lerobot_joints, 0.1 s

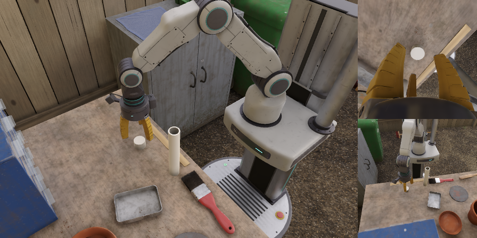R joints 23 38 94 48 -160, 480 -178 72, 0 0 -100, -68 -73 0, 70. Torso joints 504. Camera 752 387 752, -44 -56 -71, -79 61 1
{"j1.pos": 23.0, "j2.pos": 38.0, "j3.pos": 93.5, "j4.pos": 48.4, "j5.pos": -160.2, "grip.pos": 70, "t1.pos": 503.9}

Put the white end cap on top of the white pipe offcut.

{"j1.pos": 23.2, "j2.pos": 39.4, "j3.pos": 94.0, "j4.pos": 46.6, "j5.pos": -160.3, "grip.pos": 54, "t1.pos": 503.8}
